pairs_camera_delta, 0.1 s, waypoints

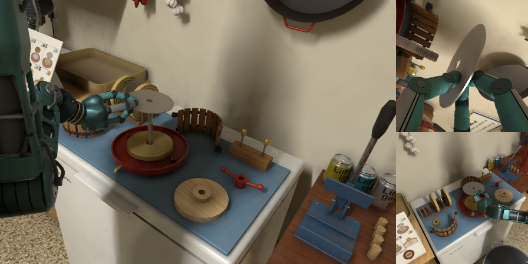R -186 -83 844, 75 -29 59, 13 -82 -56, 0, tips 0 -9 153, 5 3 151, -5 3 151. Base. Camera 611, 8 -84 -54

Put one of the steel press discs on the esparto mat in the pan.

position x=+1 y=+10 z=-3 rotation rx=-1.2 ry=+0.2 rz=-2.5 grip=+45 thumb thumb_x=+0 thumb_y=+34 thumb_z=-26 index index_x=-34 index_y=-20 index_z=-35 middle middle_x=+35 middle_y=-20 middle_z=-35 | base forward=+0 left=+0 turn_left=+0.0
